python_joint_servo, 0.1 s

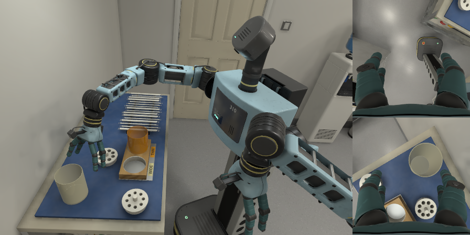R joints 97 24 -96 67 95 -65 95, 644 -79 188, 31 26 -91, 62 -78 -1, 112, tips 19 -66 131, 19 66 132, -19 66 131, -19 -67 131. L joints 167 86 -129 128 -62 116 -43, 302 331 322, 0 0 -100, 0 -100 0, 112, tips 19 66 131, 19 -66 131, -19 -66 131, -19 66 131. Torso joints 714. Base. Camera 592 545 795, -35 -73 -58, -92 39 7
right.servo_j([1.688, 0.424, -1.674, 1.177, 1.665, -1.141, 1.656])
right.gripper.move(0.112)
right.move_thumb(0.019, -0.066, 0.131)
right.move_index(0.019, 0.066, 0.132)
right.move_middle(-0.019, 0.066, 0.131)
right.move_ring(-0.019, -0.067, 0.131)
left.servo_j([2.907, 1.497, -2.252, 2.232, -1.078, 2.021, -0.754])
left.gripper.move(0.112)
left.move_thumb(0.019, 0.066, 0.131)
left.move_index(0.019, -0.066, 0.131)
left.move_middle(-0.019, -0.066, 0.131)
left.move_ring(-0.019, 0.066, 0.131)
torso.move(0.714)
base.move(0.000, 0.000, 0.000)

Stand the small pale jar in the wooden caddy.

right.servo_j([1.619, 0.337, -1.615, 0.949, 1.658, -1.018, 1.511])
right.move_index(0.019, 0.065, 0.132)
right.move_ring(-0.019, -0.066, 0.131)
left.servo_j([2.907, 1.498, -2.252, 2.232, -1.077, 2.022, -0.753])
